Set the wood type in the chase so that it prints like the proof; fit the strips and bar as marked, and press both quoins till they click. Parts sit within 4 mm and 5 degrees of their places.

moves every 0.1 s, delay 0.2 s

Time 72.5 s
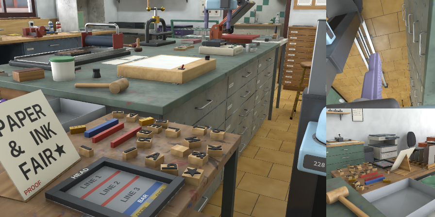C517 R557515543500600501412499548072e625459499

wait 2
R501500501 B502500499
R501500502500499500500 B504500497
R501500502 B506500495
R502500502500499500500 B507500494
R503500503500499500500 B509500493
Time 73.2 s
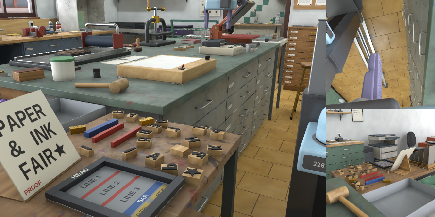C517 R557515543500600501412499548072e625459498

R502500504500498500500 B510500491
R502500504500498500500 B512501490
R503500505500498500500 B513501489
R504500505500497500500 B514500489
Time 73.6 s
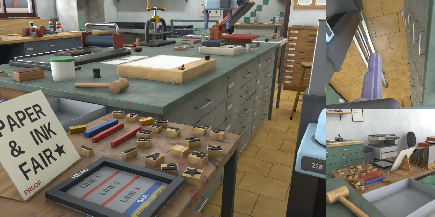C517 R557515543500600501412499548072e623459496

R502500507500497500500 B515501488
R503500506500498500500 B516501487
R504499505500498500500 B516501487
R502501507500497500500 B516502487
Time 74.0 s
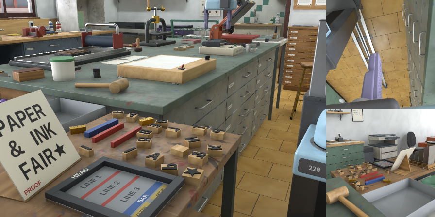C517 R557514543500600501412499548072e620459492

R504500507500497500500 B516501487
R502500507500498500500 B516501487
R501501507500498500500 B516502487
R504499506500497500500 B515502488
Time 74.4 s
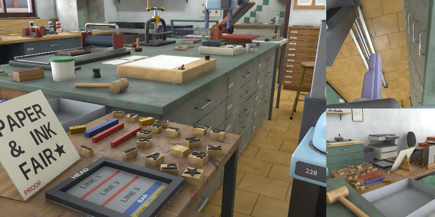C517 R557515543500600500412499548072e616459487

R502500506500497500500 B514502488
R501500506500498500500 B513502489
R502500505500498500500 B512502490
R501500505 B510501492
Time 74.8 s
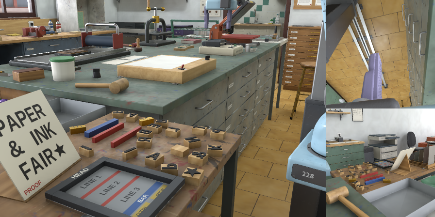C517 R557515543500600500412499548072e612459484

R501500504500499500500 B509501493
R500500503 B507502494
R501500501500499500500 B506501495
B504500497
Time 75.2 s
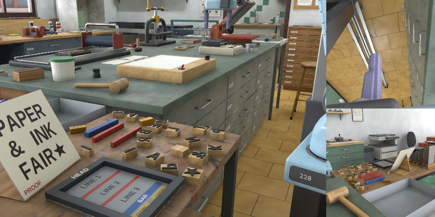C517 R557515543500600500412500548072e609460481

hold
hold
hold
hold
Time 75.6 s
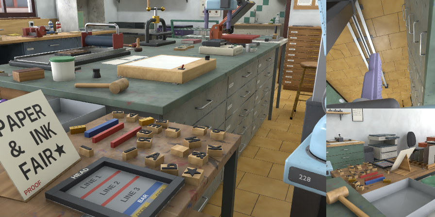C517 R557515543500600500412500548072e608460480

hold
hold
R499500494501500499491
R499500486502499499500
R497500472504499498500
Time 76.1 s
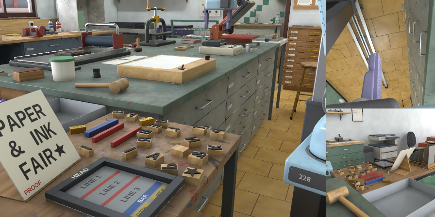C517 R557515543500600500412500548072e608460480

R496500460506499497500
R495499450507498496500
R495500445508498495500
R494504445508498495500
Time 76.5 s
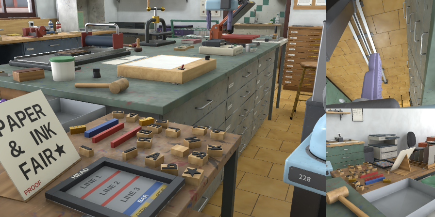C517 R556515532503600506412500547063e614458474

R494510447508498495500
R495525453507498496500
R496540459506498497500
R497551466505499497500
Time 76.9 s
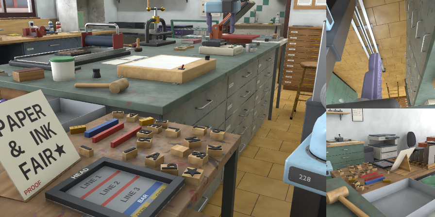C517 R554517508509598518410500545063e623457468

R498555473504499498500
R498559479503499499500
R499560482502500499500
R499560485502500499500
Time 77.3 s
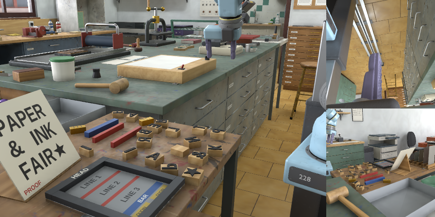C517 R552537493513596527409500542063e619457467

R499559487502500499500
R500554489
R500546492501500500500e462512502
R500533495
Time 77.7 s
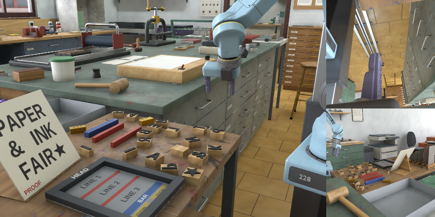C517 R551563486514594530409501542063e603460466

R500521497
R500510498
R500503500
hold
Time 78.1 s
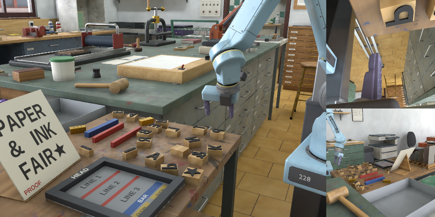C517 R551579484514594531409500542063e590464466

hold
R498504499500499500487
R496510498
R494519497501499500500
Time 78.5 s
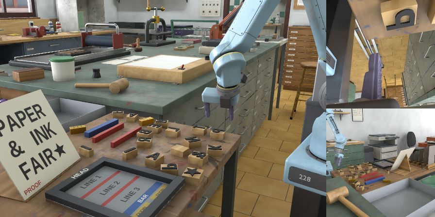C517 R551580484514594531409500542063e589464466

R494525497501499500500
R497525498500499500500
R499520500
R499512500
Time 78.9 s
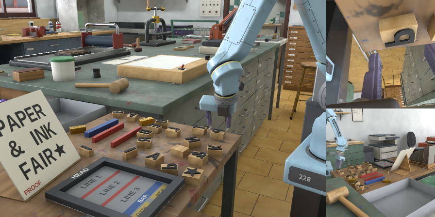C517 R549587483514594532408500540050e581468465

R498507501500500500486
hold
hold
hold
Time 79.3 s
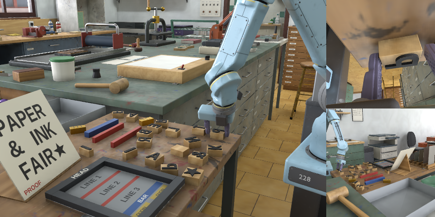C517 R548593483514594532408500540048e575472464

hold
R499500500500500500493
R499499500500500500504
R500493500
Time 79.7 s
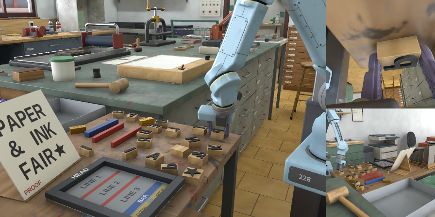C517 R548593483514594531408500540041e575472464

R500486499
R495478496
R488474491
R476480480
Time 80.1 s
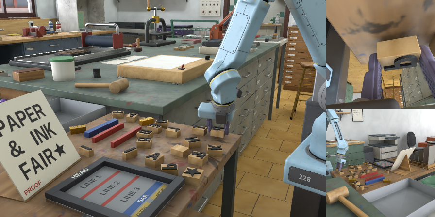C517 R548590483514594532408500540041e578470465

R464490471500501500500
R454498464
R452500462500502500500
R451501460
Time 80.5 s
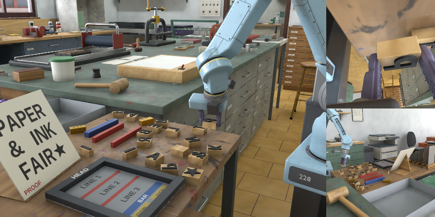C517 R538582475514594531409500540041e580469463

R451501460500501500500
R451501460500502500500
R451501461
R450501461500501500500
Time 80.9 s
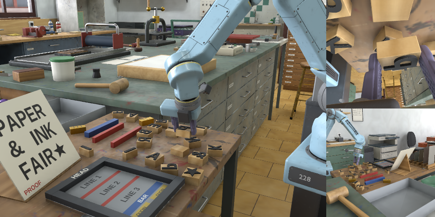C517 R518582457515594531409500542041e567478455

R451501461500501500500
R453501463500502501500e471538482
R456501466
R460500470
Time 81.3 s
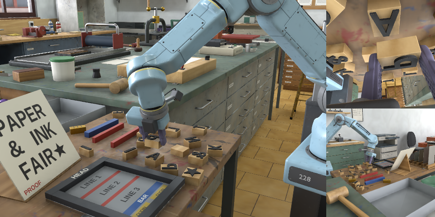C517 R496582440516594531410501545041e554492446

R465501472500501500500
R471502478
R480506485
R489506491
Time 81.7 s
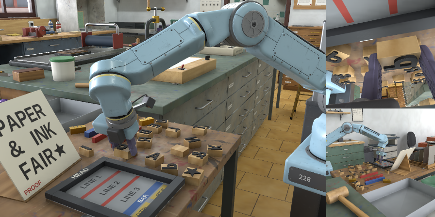C517 R479582426516594531411500546041e544510437

R495504496
hold
hold
R501505500
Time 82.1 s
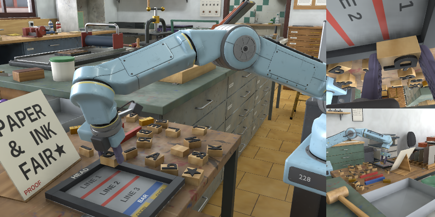C517 R474584421516594531412500547041e540520433

R502510500
R502513500501501500500
R501513501
R502510502
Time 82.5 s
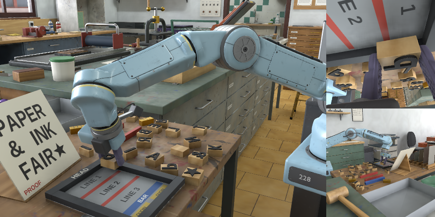C517 R474587421516594531412500547041e540520434

R502505504
R501502503
R501502501500500500510
hold
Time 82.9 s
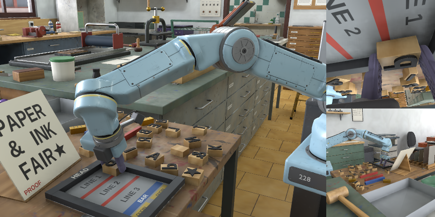C517 R475591422516594531412500547041e539520434

R500501500500500500503
hold
hold
hold
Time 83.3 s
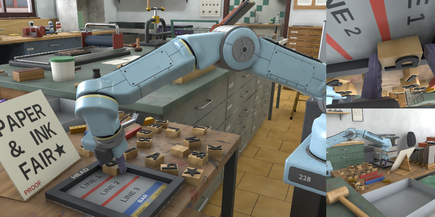C517 R475591422516594531412499547049e539520434

R500499500
R501493500
R501486501500501500500
R500479506499503500500
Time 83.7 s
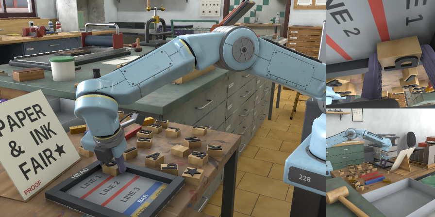C517 R475591422516594531412499547044e539520434

R499478514499505501509
R500483529498511502500
R500493542496517502500
R499498554495521503500
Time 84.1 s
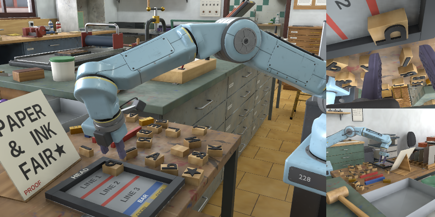C517 R475582426517594529415499552047e541516436

R500500557495523504500
R501500559496524505500
R500500560497524505500
R499499560497524506500
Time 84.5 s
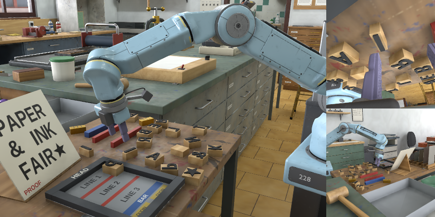C517 R475581449519597516436500577053e541508451

R499500561497524506500
R500500562497524506500
R500500563498525507500
R500500563499525507500
